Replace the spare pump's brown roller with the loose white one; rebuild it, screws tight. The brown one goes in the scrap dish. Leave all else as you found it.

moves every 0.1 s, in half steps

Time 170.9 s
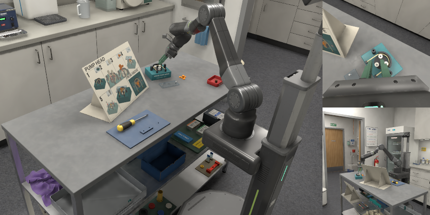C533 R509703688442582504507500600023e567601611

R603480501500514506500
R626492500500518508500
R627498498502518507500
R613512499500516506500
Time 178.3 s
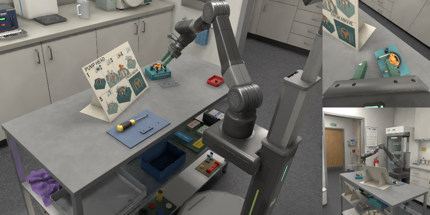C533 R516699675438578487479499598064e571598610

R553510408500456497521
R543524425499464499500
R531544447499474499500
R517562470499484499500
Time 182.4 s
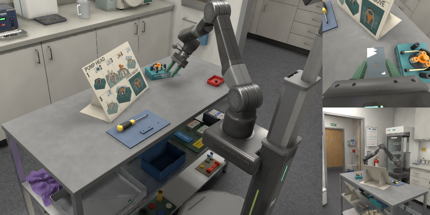C533 R524709661444579473455499590055e573597610

R483434528
R467460556
R452480581499500501500
R440494597
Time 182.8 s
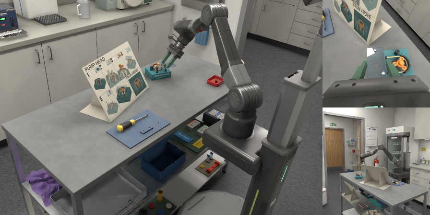C533 R517699673445578472455500589055e570601613

R440498600
R452506578
R468512552
R482508525
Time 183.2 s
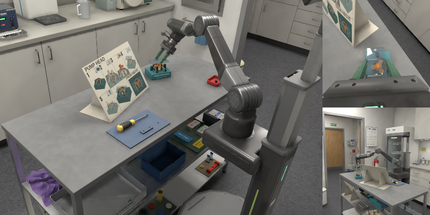C533 R506701691444578472455500589055e565618623

hold
hold
hold
R501498499
R501500499
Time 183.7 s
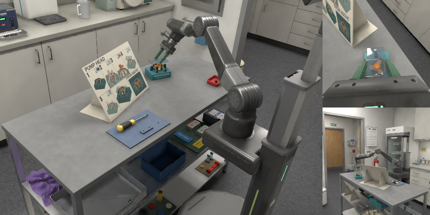C533 R506701691444578472455500589055e564619624

R501506499
R500510497
R500512497
R500510497
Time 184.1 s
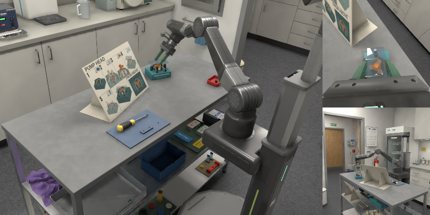C533 R506703691444578472455500589055e564620624

R500508497
R500506497
R500504497
hold
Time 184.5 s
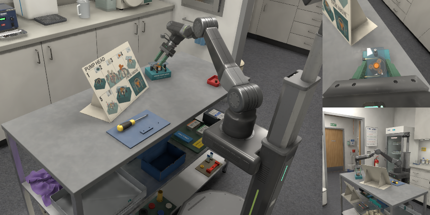C533 R506705691444578472455500589055e564621625

hold
hold
R501502499
R501506499
R500508497
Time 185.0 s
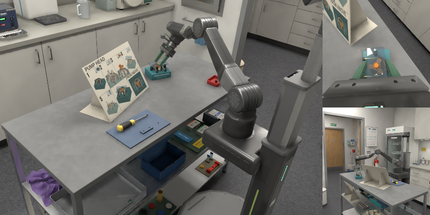C533 R506706691444578472455500589055e564621625

R500506497
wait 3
R500498497500500500520
hold
hold
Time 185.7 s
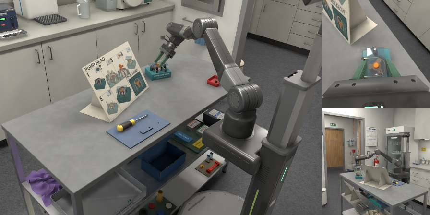C533 R506707691444578472455500589055e564622625

hold
hold
hold
R500492497
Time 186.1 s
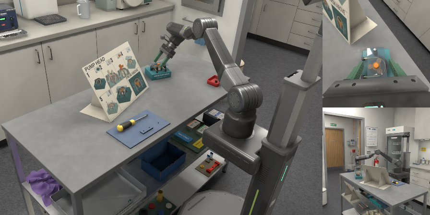C533 R506707691444578472455500589075e564622625

R500482497
R501470499501498499500
R503460497503498497500
R506464500511488483460
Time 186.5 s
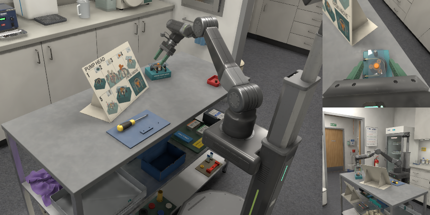C533 R506702691445579472455500589075e564619624

R513478504525472458460
R516492507538452448460
R516498507542430452500
R517500505536414468460
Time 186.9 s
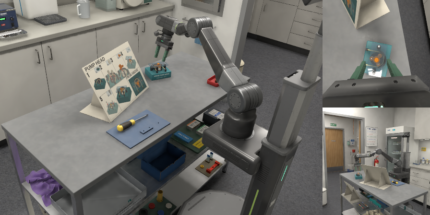C533 R509699693481596481427499569050e554620619

R514500505525400482469
R514500505518392492500
R511502502514388497500
R511500502511388500500
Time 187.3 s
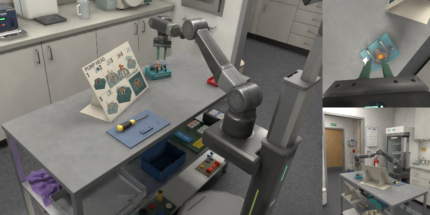C533 R512699694500600490400500497020e550621617

R511500502510390501500
R511502502509390503500
R509500503507388504500
R509502503506388505500
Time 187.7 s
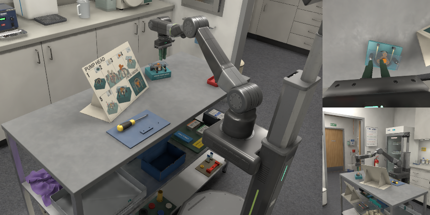C533 R514700695503600498434500425019e550618615

R509502503503390506500
R510502501500390503500
R507502501500388500500
R507502501501388501500
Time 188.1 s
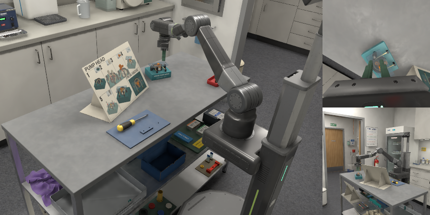C533 R516701696501600500511500401019e552616615

R507502501500388500500
R507502501500388500500
R506504500500388500500
R507502501500390500500
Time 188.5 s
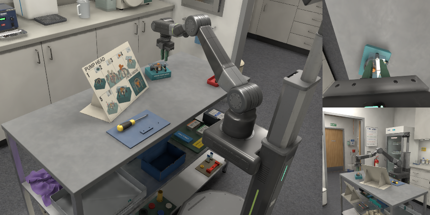C533 R517702697500600500575500433019e552616615

R507502501500390500500
R506502500500404500500
R504502498500430500500
R501500499500460500500
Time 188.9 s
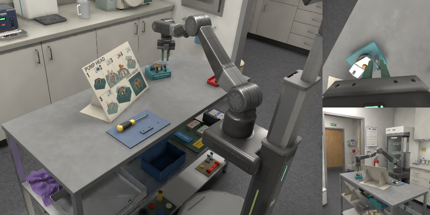C533 R518703697500600500600500506019e553616616

R501498499500484500500
hold
hold
hold
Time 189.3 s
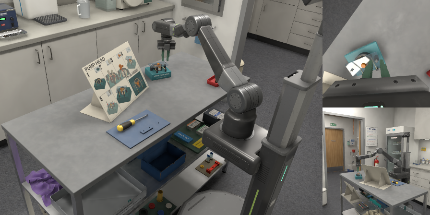C533 R518702697500600500599500513019e553616616

R501506496
R503512494
R501514496
R500512497500500500480
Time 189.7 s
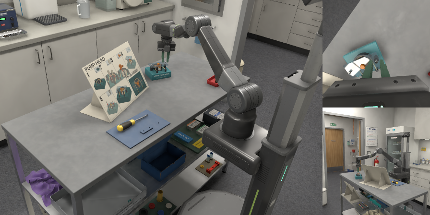C533 R519705697500600500599500513019e553616616

R500508497
hold
hold
hold
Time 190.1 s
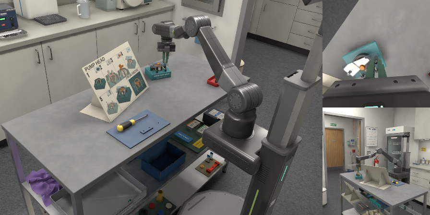C533 R519706697500600500599500513008e553617616

hold
R500498497501508501500
R500498497501548501500
R500498497500594500500
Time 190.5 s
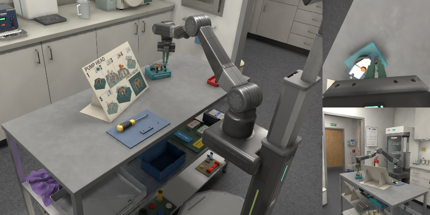C533 R519706697500600500599500489008e553617616

R500498497500616500500
R500498497500620500500
R500498497500620500500
R500498497500620500500
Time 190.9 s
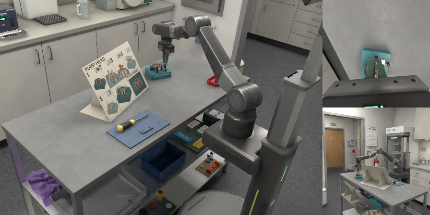C533 R519706697500600500554500416008e553617616

R500498497500620500500
R500498497500620500500
R501498496500620500500
R501498496501620501500
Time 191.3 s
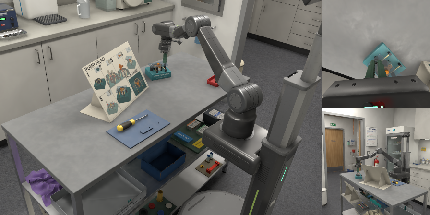C533 R519706697500600500468500405008e553617616

R501498496501620501500
R501498496499620501500
R501498496499620501500
R501498496499620501500
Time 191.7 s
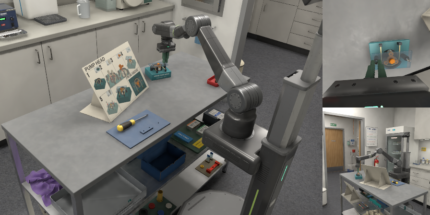C533 R519706697500600501406500466008e553617616

R501498496500620500500
R500498494500622500500
R500498494499622501500
R500498494499620501500
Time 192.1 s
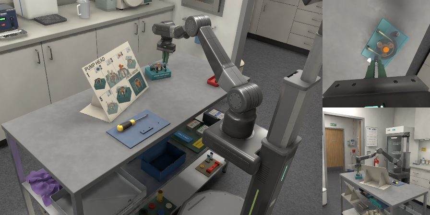C533 R519706697500600500415500552008e553617616

R498498496500620500500
R498498496500620500500
R498498496501620501500
R498498496501620501500
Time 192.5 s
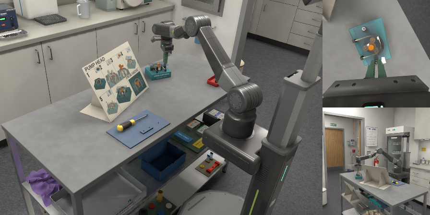C533 R519706697501600501488499599008e553617616

R498498496500620503500
R498498496500612503510
R500498497500570500506
R500498497500526500500
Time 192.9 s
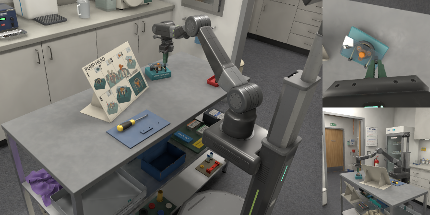C533 R519706697501600500550499587010e553617616

hold
R500498497500492500500
R500498497500450500500
R500498497500404500500
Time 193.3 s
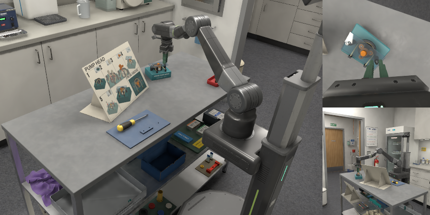C533 R518706697500600500537500593014e553617616

R501498499500384500500
R501498499500380500500
R501498499500380500500
R500498497500380500500
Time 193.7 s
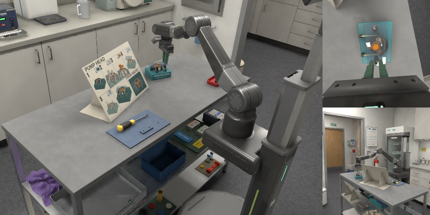C533 R519706697500600500442500582014e553617616

R500498497500380500500
R500498497500380500500
R501498499500380500500
R501498499500380500500
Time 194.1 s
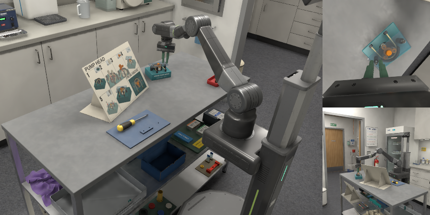C533 R519706697500600500402500517014e553617616

R501498499500380500500
R500498497501380499500
R500498497501380499500
R500498497500378500500
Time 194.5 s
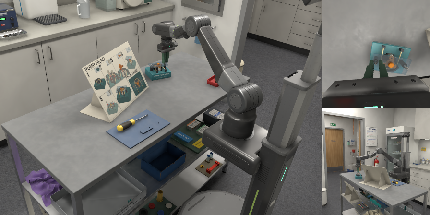C533 R518706697500600500433500426014e553617616

R501498499500378500500
R501500499500380500500
R500498497500380500500
R500498497501380499500
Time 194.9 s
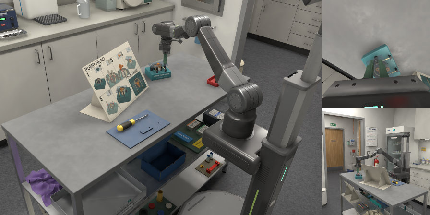C533 R518706697500600500516500401014e553617616

R501498499501380499500
R503498497500380500500
R501498499500380500500
R500498497500380500500
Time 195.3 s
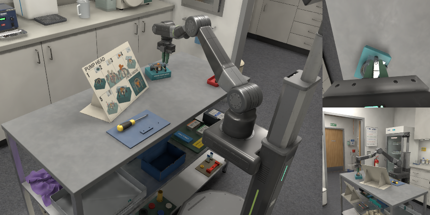C533 R519706697500600500587500451014e553617616

R500498497500380500500
R500498497500388500500
R501498499500430500500
R501498499500474500500
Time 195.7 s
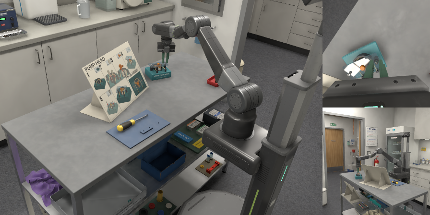C533 R518706697500600500599500511014e553617616

hold
hold
R500498497500500500486
hold
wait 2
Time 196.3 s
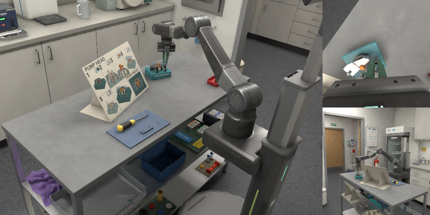C533 R519706697500600500599500514008e553617616

hold
hold
R500498497501508501500
R500498497501550501500
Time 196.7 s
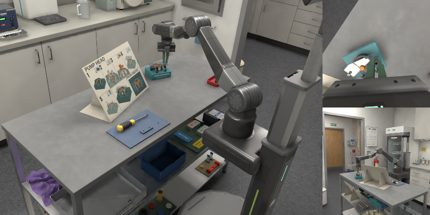C533 R519706697500600500599500511008e553617616

R500498497500596500500
R500498497500616500500
R500498497500618500500
R500498497500620500500
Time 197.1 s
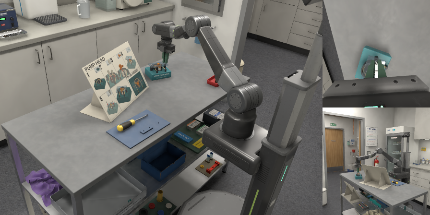C533 R519706697500600500571500430008e553617616

R500498497500620500500
R500498497500620500500
R500498497500620500500
R500498497501620501500
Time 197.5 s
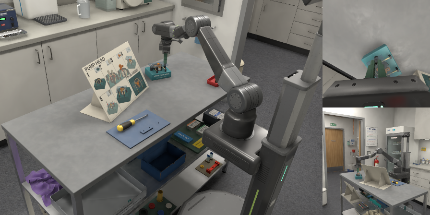C533 R519706697500600500501500400008e553617616

R500498497501620501500
R500498497500620500500
R500498497499622501500
R500498497499622501500
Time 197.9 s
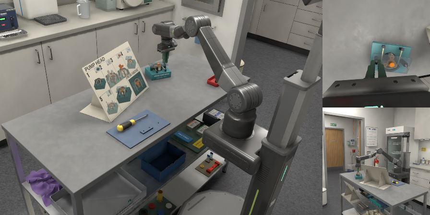C533 R519706697500600500422500437008e553617616

R500498497500620500500
R500498497500620500500
R500498497501620501500
R500498497501620501500
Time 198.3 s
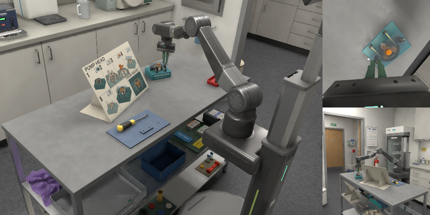C533 R519706697500600500405500532008e553617616

R500498497501620501500
R500498497500620500500
R500498497500620500500
R500498497501620501500
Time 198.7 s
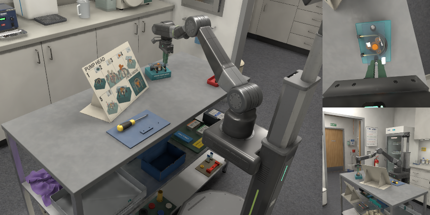C533 R519706697501600500466500594008e553617616

R500498497501620501500
R500498497501620501500
R500498497500612500510
R500498497500572500506
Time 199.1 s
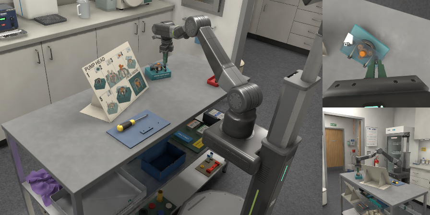C533 R519706697501600500540500592008e553617616

hold
hold
R500498497501492501500
R500498497500450500500
